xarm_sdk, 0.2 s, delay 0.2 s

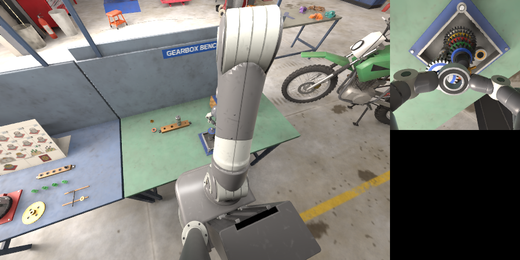R 422 -168 177, 0 0 -100, -74 -67 0, 35, tips 0 -32 158, 30 94 176, 0 27 159, -30 95 176. Base. Head -19 58. Camera 6 134 892, 51 -17 -84, -33 -95 0
arm.set_servo_cartesian([422.1, -168.3, 177.0, -179.8, 0.2, -48.0])
arm.set_gripper_position(194)
arm.move_thumb(0.0, -31.6, 157.7)
arm.move_index(30.3, 94.3, 176.3)
arm.move_middle(0.0, 26.5, 159.3)
arm.move_ring(-30.3, 94.6, 176.1)
base.move(0.0, 0.0, 0.0)
head.move(-19.0, 57.6)

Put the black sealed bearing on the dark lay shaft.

arm.set_servo_cartesian([418.6, -181.5, 175.2, -180.2, 0.0, -49.5])
arm.set_gripper_position(112)
arm.move_thumb(0.0, -23.3, 154.3)
arm.move_index(30.3, 94.1, 176.3)
arm.move_middle(0.0, 11.9, 153.5)
arm.move_ring(-30.3, 94.5, 176.2)
head.move(-18.9, 57.6)
